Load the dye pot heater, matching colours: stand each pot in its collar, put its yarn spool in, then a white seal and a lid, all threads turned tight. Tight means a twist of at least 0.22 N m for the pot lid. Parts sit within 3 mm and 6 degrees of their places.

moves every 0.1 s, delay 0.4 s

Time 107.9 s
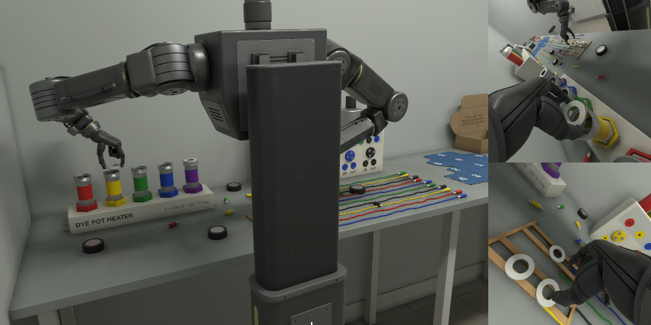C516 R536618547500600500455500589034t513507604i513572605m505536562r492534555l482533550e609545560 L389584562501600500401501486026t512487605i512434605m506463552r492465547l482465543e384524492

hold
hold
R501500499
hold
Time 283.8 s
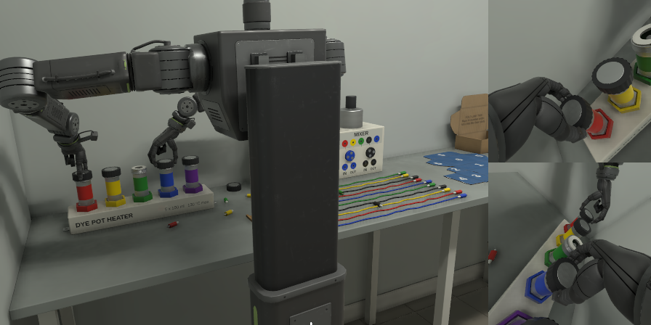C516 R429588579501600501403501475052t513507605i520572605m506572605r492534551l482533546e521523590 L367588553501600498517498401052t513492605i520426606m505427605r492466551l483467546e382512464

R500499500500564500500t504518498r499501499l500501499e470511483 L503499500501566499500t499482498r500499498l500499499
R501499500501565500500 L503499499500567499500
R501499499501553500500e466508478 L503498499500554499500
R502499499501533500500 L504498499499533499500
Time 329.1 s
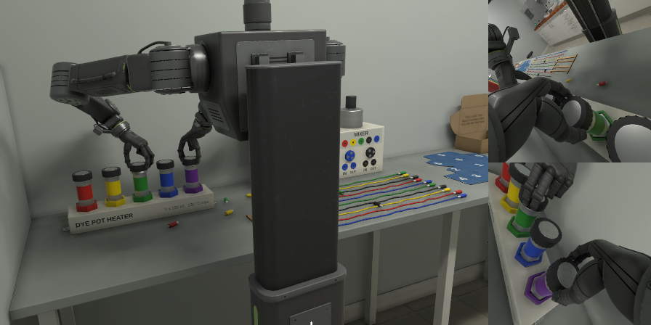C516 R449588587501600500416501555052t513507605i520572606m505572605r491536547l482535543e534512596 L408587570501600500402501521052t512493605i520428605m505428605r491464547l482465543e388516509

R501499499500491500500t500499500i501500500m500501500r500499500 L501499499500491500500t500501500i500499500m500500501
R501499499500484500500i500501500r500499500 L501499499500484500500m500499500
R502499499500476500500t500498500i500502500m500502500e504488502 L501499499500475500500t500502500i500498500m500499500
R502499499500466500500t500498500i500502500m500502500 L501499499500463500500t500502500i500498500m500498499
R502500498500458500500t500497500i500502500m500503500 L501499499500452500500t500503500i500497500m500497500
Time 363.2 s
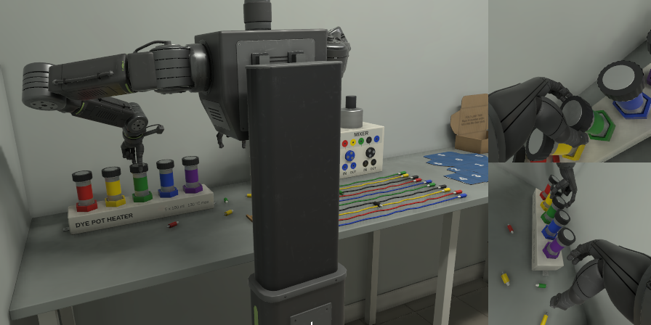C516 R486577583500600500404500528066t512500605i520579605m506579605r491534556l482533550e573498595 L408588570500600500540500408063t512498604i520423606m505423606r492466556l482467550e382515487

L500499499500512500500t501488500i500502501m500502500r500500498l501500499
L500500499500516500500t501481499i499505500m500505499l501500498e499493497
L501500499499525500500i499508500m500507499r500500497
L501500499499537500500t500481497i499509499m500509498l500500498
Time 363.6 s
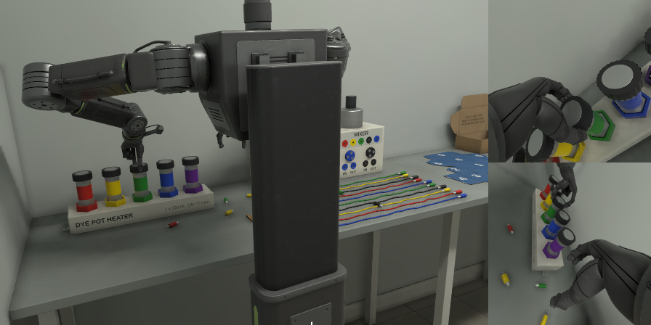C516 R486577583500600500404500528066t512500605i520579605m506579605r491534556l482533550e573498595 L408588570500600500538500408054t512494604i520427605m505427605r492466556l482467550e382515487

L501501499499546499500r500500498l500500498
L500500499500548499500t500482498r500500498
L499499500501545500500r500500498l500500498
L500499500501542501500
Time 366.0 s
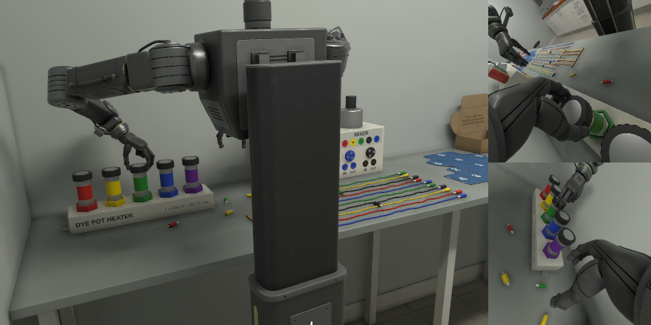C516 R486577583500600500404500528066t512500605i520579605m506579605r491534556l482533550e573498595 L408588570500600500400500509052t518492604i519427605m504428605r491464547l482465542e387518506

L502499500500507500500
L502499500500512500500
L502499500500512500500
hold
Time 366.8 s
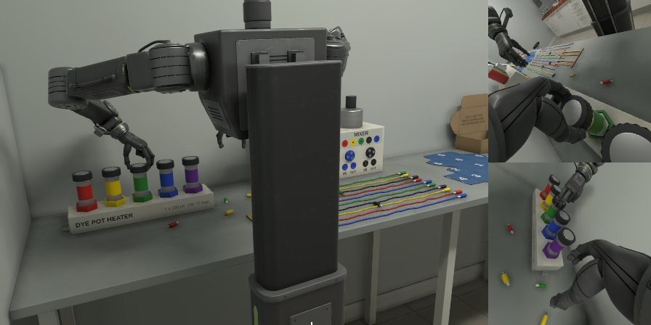C516 R486577583500600500404500528066t512500605i520579605m506579605r491534556l482533550e573498595 L408588571500600500400500510052t512492604i520427605m505428605r491464547l482465542e388518507

Lt500501500i500499500m500499500
Lt500501500i500499500
Lt500501500i500498500m500498500
Lt500502500i500497500m500497500
Lt500506500i500494500m500494500r500501501l500501501
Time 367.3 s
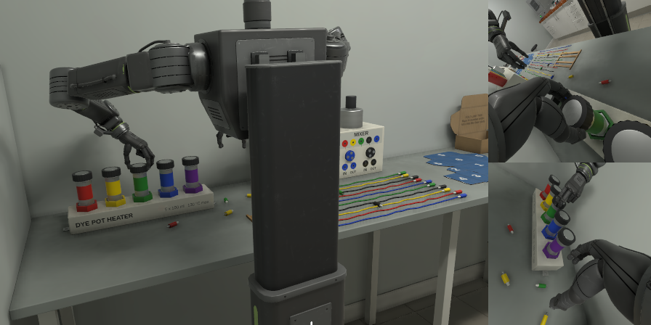C516 R486577583500600500404500528072t512497605i520582605m506582605r491534556l482533550e573498595 L408588571500600500401500512053t512493604i519427605m505428605r491464547l482465542e388518507

Lt500510500i500491500m500491500r500501504
Lt501508500i500495500m500494500r500501503l500502504
Lr500501506
L501498499l501501505
R502498496500498500500 L502493497r500501504
R503497492500494500500e504501499 L503486494r500500502l501500503
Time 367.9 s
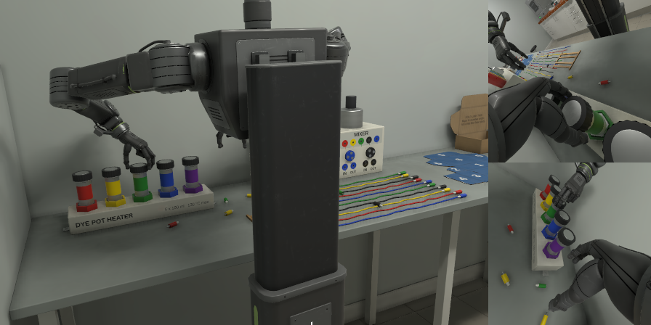C516 R486577583500600500404500528074t512496605i520583605m506582605r491534556l482533550e573498595 L408588570500600500401500513063t512498604i520421605m505422605r492465548l482465543e388518507

R505494487500489500500e509499498 L504479490
R507493481500485500500e508497497 L506474484l500500501
R509491477500482500500e508493496 L510472473e490483475
R510491475500480500500e508492496 L514472462e487482465
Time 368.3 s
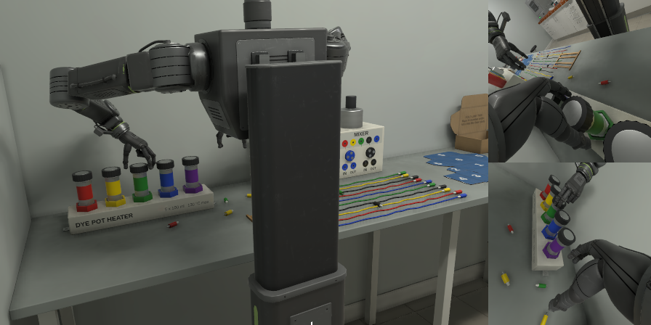C516 R486577583500600500404500527074t512496605i520583605m506582605r491534556l482533550e573498595 L408588570500600500401500513074t513504604i520418605m505418605r492466554l482467548e388518507

R510490474500479500500e508493496 L518475452500500500500
R510491474500478500500e508493497 L520478446m501500500
R510492474500478500500e505495497 L521482446
R510493474500478500500e504496498 L519485450
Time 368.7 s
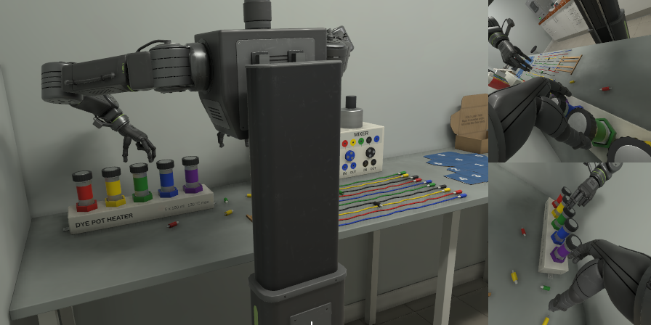C516 R488575578500600500401500512074t512496605i520583605m506582605r491534556l482533550e576497594 L410580566500600500401500513074t513504604i520418605m505418605r492466555l482467550e385514501

R509494475500479500500e504499499 L516489460
R508495477500481500500e502503499 L512492470
R507496482500484500500e504504500 L507496482
R506497487500488500500e504504500
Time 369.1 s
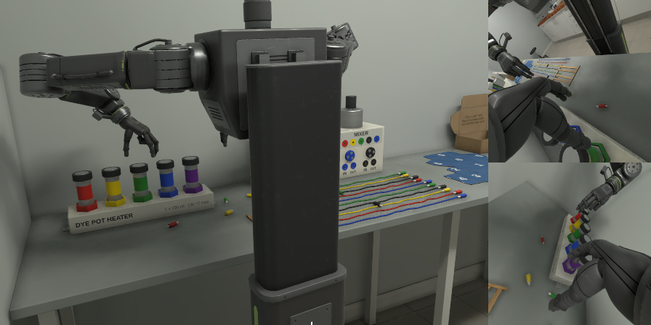C516 R491572571500600500400500490074t512496605i520583605m506582605r491534556l482533550e579495593 L415573552499600501401499513074t513504604i520418605m505418605r492466555l482467550e381509485

R504498492e502503500
hold
hold
hold
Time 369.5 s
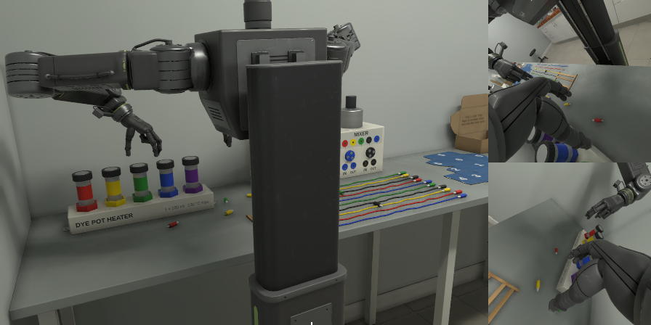C516 R494570563500600501406500467074t512496605i520583605m506582605r491534556l482533550e581496592 L421570539500600501401500513074t513504604i520418605m506418605r492466555l482467550e381509475

hold
hold
hold
hold
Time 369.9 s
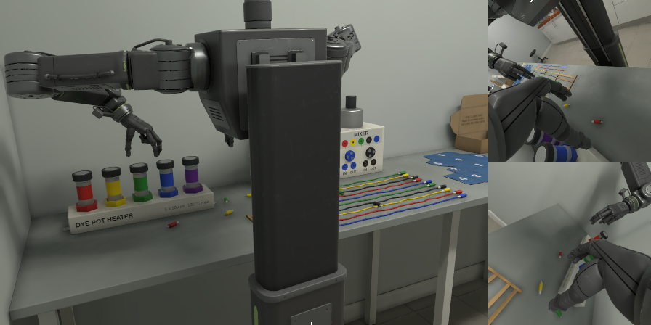C516 R495569561500600500408500460074t512496605i520583605m506582605r491534556l482533550e581497592 L421569538500600500401500513074t513504604i520418605m506418605r492466555l482467550e381508474

hold
hold
hold
hold
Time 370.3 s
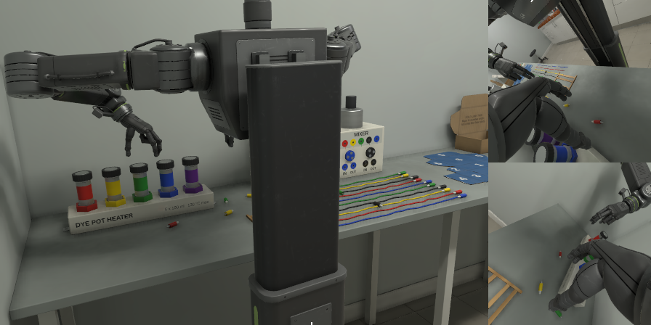C516 R495569560500600500408500460074t512496605i520583605m506582605r491534556l482533550e581497592 L421569538500600500401500513074t513504604i520418605m506418605r492466555l482467550e381508474

hold
hold
hold
hold
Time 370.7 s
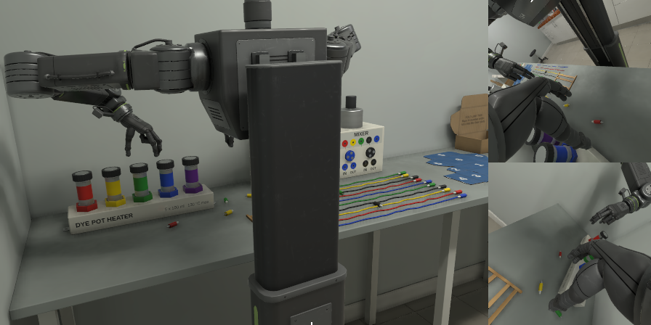C516 R495569561500600500408500460074t512496605i520583605m506582605r491534556l482533550e581497592 L421569538500600500401500513074t513504604i520418605m506418605r492466555l482467550e381508474

done
